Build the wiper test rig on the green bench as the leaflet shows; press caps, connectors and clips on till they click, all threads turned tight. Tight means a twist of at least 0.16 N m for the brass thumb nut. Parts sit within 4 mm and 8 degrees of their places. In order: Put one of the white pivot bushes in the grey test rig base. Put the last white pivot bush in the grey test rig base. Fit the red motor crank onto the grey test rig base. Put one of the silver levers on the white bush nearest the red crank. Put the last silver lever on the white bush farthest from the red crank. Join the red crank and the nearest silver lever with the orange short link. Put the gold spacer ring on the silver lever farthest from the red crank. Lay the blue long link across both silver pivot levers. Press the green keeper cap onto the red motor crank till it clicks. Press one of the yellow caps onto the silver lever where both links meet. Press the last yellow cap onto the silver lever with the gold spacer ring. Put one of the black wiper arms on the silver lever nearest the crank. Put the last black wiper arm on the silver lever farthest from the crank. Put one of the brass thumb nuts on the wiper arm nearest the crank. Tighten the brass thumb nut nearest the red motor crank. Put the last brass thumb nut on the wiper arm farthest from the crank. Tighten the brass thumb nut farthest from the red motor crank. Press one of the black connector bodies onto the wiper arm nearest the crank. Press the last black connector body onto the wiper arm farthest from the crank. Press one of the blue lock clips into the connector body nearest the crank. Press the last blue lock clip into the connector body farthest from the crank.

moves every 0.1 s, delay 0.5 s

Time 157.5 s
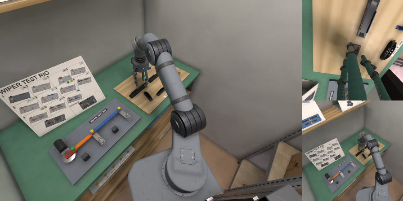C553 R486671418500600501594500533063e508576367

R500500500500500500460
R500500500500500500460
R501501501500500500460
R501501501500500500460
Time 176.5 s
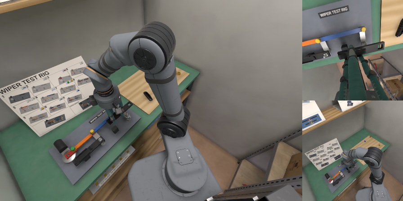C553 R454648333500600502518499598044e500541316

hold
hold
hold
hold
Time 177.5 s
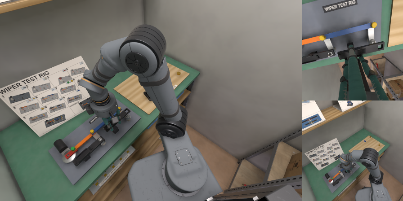C553 R452653329499600501518500598044e497542315

R500506501498500500500
R499503498
R498501497501500500500
R497505497504500497500
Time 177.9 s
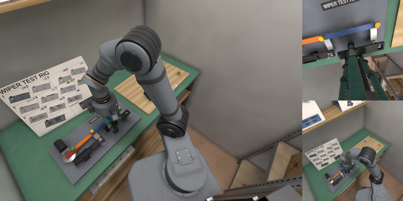C553 R452657330501600490518510598044e493545320

R499509497507499494500
R501507497505499496500
R503503498502500500500
R504501499503500505500
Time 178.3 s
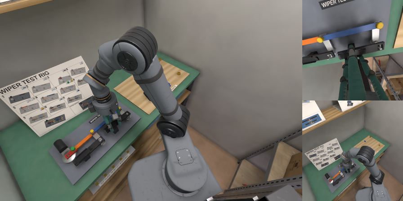C553 R452658330501599489518511598044e491546321

R503502499505501507500
R501504499503501506500
R500506500
hold
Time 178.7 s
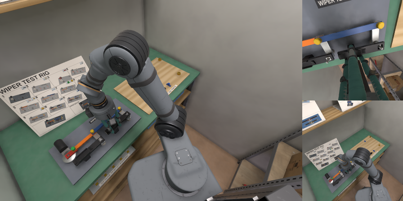C553 R452661329507600497518502598044e487546318

R500500501
hold
hold
R500502500
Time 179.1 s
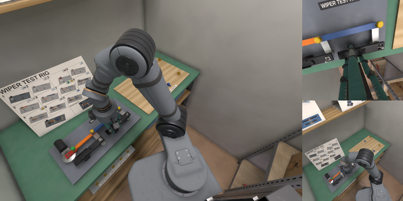C553 R452662329499600502518498598044e490545316

R500504500
R500503500
R500501500500500500510
hold
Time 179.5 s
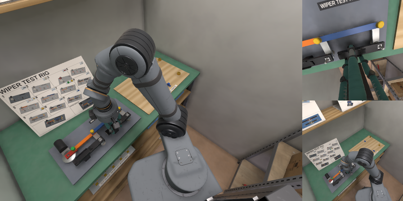C553 R452663329499600502519499598044e490545317

hold
hold
hold
hold
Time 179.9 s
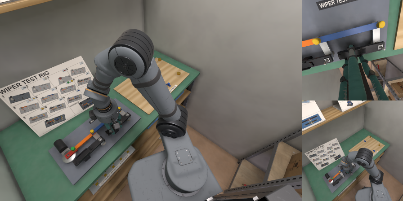C553 R452664329499600502519499598044e490546317

R500493500
R501484502
R507475509501502500500
R515472517502505500488
R525481529502507500500
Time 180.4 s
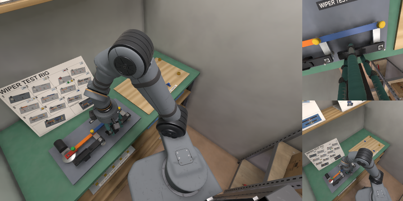C553 R452664329499600502519499598054e489546317

R532493538501508500500
R536500542501509500500
R536502543502508500500
R537502542503508500500
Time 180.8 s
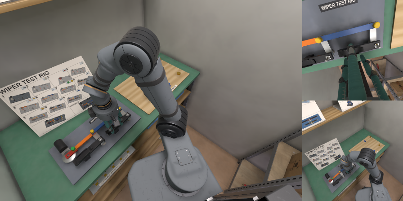C553 R453657331499600502520498598054e495543316

R536502542503508500500
R536502543502508500500
R536502542502508500500
R537501542503508501500
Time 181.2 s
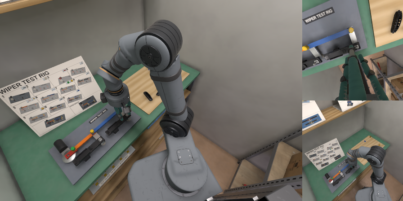C553 R468653348499600505533496594042e509541321

R537501542503508501500
R536501542503508500500
R536502543503508500500
R536502543503508501500
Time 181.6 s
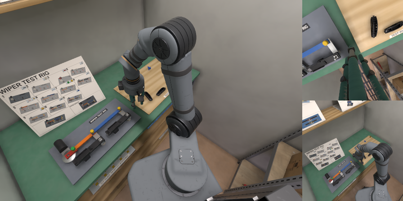C553 R482653365499600507542494590042e515542327

R537502542503508501500
R537502542503508501500
R536501543503508501500
R536501543503507501500
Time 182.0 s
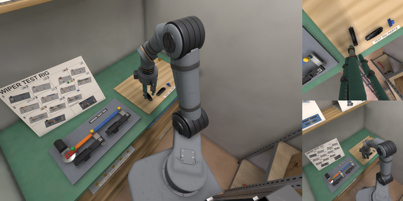C553 R499654383499599510553492584042e522544335

R536502543503507501500
R536502543503508501500
R536501543503508501500
R536501543503508501500
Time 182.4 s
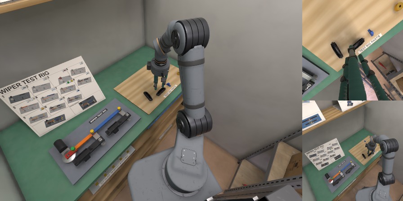C553 R517655404499599514564490576042e531550347

R535502542503508501500
R535502542503508501500
R534503541503507501500
R527509534503506501500
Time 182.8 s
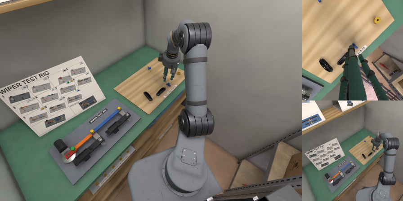C553 R531656420498599516572490569042e537556356

R519515525503504500500
R509516514502502500500
R503513506
R500507503
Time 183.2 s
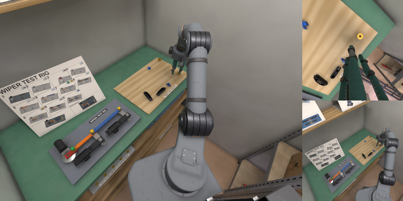C553 R550656440498598519580490558042e546574370

R499502501
hold
hold
hold
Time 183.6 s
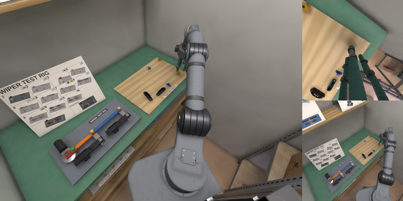C553 R557662449498598521584490554042e549585375

hold
hold
R499506501
R499512502
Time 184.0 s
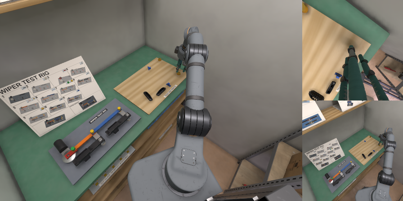C553 R557663449499598521584489554042e549585375

R498519503
R499521504
R499518503
R500512502
R499505501
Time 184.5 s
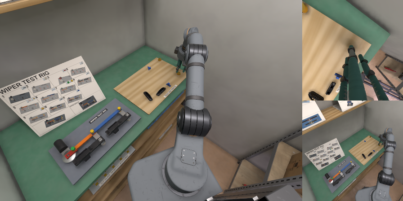C553 R557665449499598522583489554042e549585376

hold
R500500501
R500500500500500500460
R500500500500500500460
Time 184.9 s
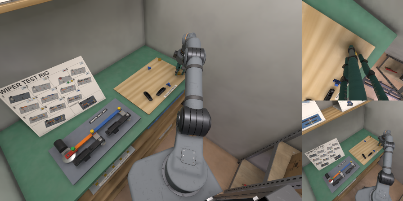C553 R556673451499598521583489554042e549590377

R500500500500500500460
hold
hold
hold
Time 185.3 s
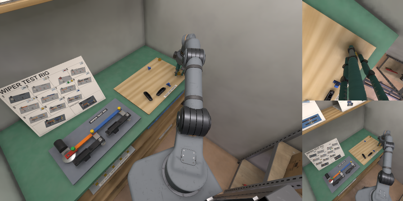C553 R556674451499598522583489554042e548591378

hold
hold
hold
hold
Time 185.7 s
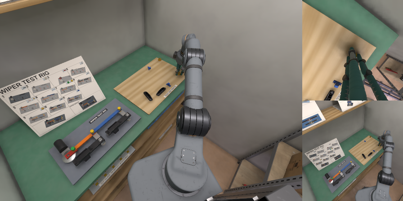C553 R556674451499598521584489554027e548591378

R500492500
R498484498500499500500
R491478489499494499500
R482476479498488498500
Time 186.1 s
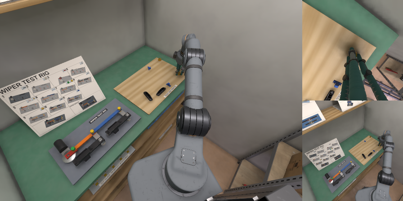C553 R556674451499598521584489554026e548591378

R473481468498483497500
R468489460497480497500
R465493457496480498500
R465494457496480498500e488474477
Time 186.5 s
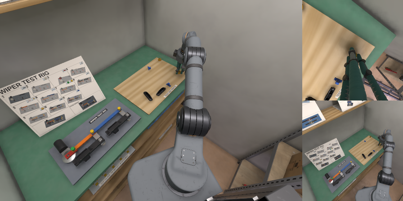C553 R555668449498598521581489557026e548586376

R465494458496480498500
R465494458496480499500
R464494458496480499500
R464494458496479499500
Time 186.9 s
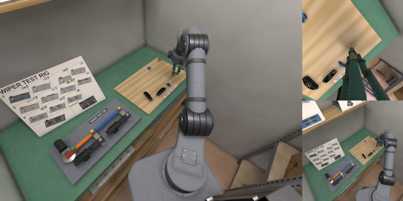C553 R543662436498598519565487575026e544571369

R464494458496479499500
R463494457496480500500
R463494457497480500500
R463494458497479500500
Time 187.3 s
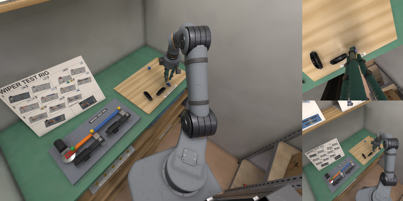C553 R528659418496599515539488591026e538559358

R463494458497479500500
R463494458497480500500
R462494458497480501500
R463494457498480501500
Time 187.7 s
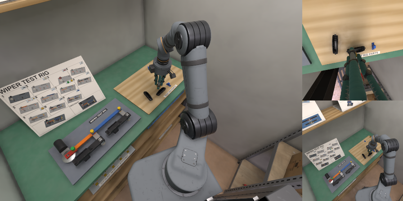C553 R512656399493599509509491599026e532551347

R464494458498479501500
R463494458498479501500
R463494458498480501500
R464493458498480502500
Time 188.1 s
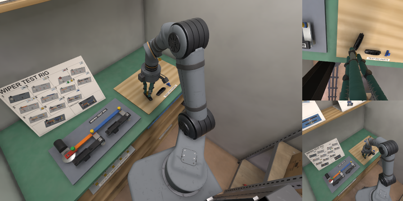C553 R493653379491600504474494596026e524546335

R464493458498480502500
R464493458498480503500
R463494459498480503500
R463494459499480503500
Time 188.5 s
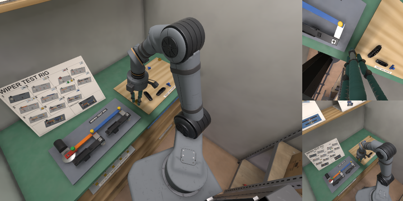C553 R479651363490599500449495586026e520544329

R464493458499480503500
R465493458499480503500
R465494459499480504500
R466496462499481504500
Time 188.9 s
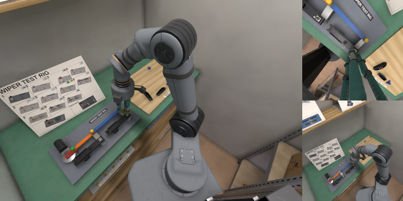C553 R461648342488599494423494563026e512542321

R473504469499485503500
R481513478499490502500
R491515489500495502500
R498512497
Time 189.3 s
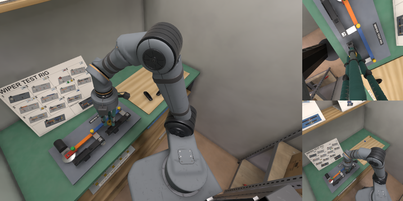C553 R447645326486599490409492541026e506542318

R501507500
hold
hold
hold
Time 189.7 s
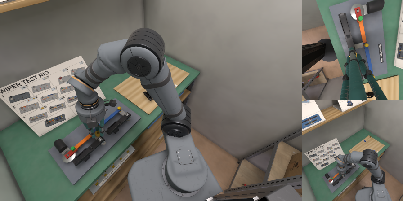C553 R437649313485598487403488521026e496544314

hold
hold
hold
R499505499
R498509499
